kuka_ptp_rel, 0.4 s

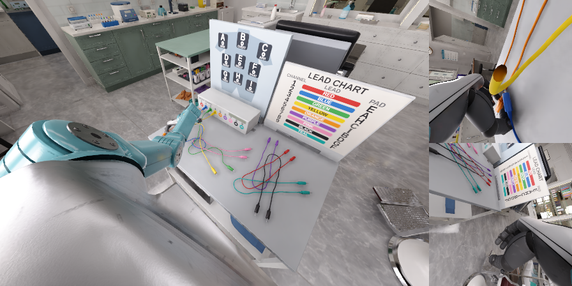R joints 99 83 -114 133 35 -50 29, 429 -339 178, 24 -34 -91, 82 57 0, 24, tips 15 27 124, 21 66 125, 4 66 125. L joints 34 22 23 51 -40 -96 55, 339 601 -1, -52 -7 -85, 15 -99 -1, 13, tips 17 -27 106, 17 -67 107, 6 -44 74. Torso joints 349. Base. Head 43 50. Camera 110 52 601, 47 44 -76, 68 -73 0

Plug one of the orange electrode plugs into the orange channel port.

L: PTP_REL {A1 -0.02, A2 -0.01, A3 0.00, A4 0.07, A5 0.00, A6 -0.03, A7 -0.01}
L: GRIP(5.6)
L: SET_thumb({thumb_x 1.0, thumb_y -5.0, thumb_z -0.2})
L: SET_index({index_x 1.1, index_y 5.3, index_z -0.4})
